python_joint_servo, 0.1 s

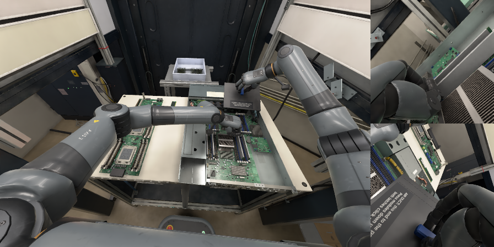R joints 57 48 -25 67 92 -77 -80, 723 -250 166, 43 5 -90, -1 100 5, 9, tips 17 33 123, 25 59 125, 6 59 124, -14 43 56. L joints 72 23 -79 83 98 -26 -35, 538 -211 24, 12 -33 -94, 5 94 -33, 0, tips 38 -71 93, 25 -50 63, 6 -40 64, -13 -38 59. Torso joints 643. Base. Camera 123 10 536, 67 5 -74, 8 -100 0
right.servo_j([0.995, 0.830, -0.434, 1.173, 1.612, -1.345, -1.404])
right.gripper.move(0.009)
right.move_thumb(0.017, 0.033, 0.123)
right.move_index(0.025, 0.059, 0.125)
right.move_middle(0.006, 0.059, 0.124)
right.move_ring(-0.014, 0.043, 0.056)
left.servo_j([1.264, 0.400, -1.378, 1.445, 1.719, -0.452, -0.617])
left.gripper.move(0.000)
left.move_thumb(0.038, -0.071, 0.093)
left.move_index(0.025, -0.050, 0.063)
left.move_middle(0.006, -0.040, 0.064)
left.move_ring(-0.013, -0.038, 0.059)
torso.move(0.643)
base.move(0.000, 0.000, 0.000)

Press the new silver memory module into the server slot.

right.gripper.move(0.000)
right.move_thumb(0.018, 0.047, 0.119)
right.move_index(0.025, 0.052, 0.122)
right.move_middle(0.006, 0.053, 0.121)
left.servo_j([1.249, 0.361, -1.410, 1.386, 1.698, -0.448, -0.634])
left.move_thumb(0.034, -0.052, 0.115)
left.move_index(0.025, -0.050, 0.061)
left.move_middle(0.006, -0.040, 0.065)
torso.move(0.641)
